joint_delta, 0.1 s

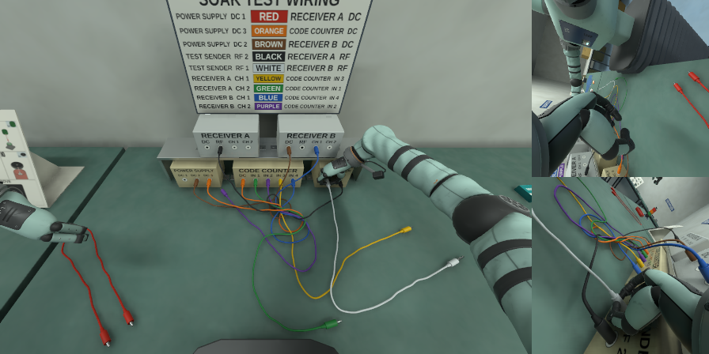R joints 66 43 -53 53 131 -83 -61, 600 -205 35, 11 1 -99, -7 100 0, 1, tips 17 30 90, 15 48 92, 6 38 53. L joints 49 121 -58 122 -44 68 38, 333 354 200, 32 -12 -94, 34 94 -1, 8, tips 15 -25 90, 14 -55 92, 5 -36 62. Torso joints 230. Base. Head 0 39. Camera 149 2 555, 68 0 -73, 0 -100 0

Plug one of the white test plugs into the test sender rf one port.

R513480502451508482481499t501519489i505480485m500500500 L500495503497496501505501t500500500i500500500m500499500 B500500500
